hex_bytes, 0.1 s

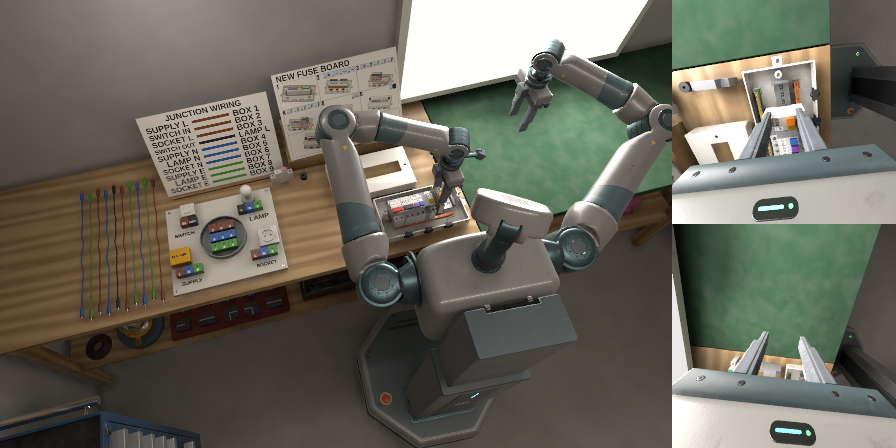R 542 1170 982, 0 100 0, 25 0 -97, 56. L 298 1301 795, -1 100 -1, 25 -1 -97, 44. Base. Camera 1408, -3 88 47, 100 3 0

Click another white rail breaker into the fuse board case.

8008008008008008008FA800800800800800800BC0800800800
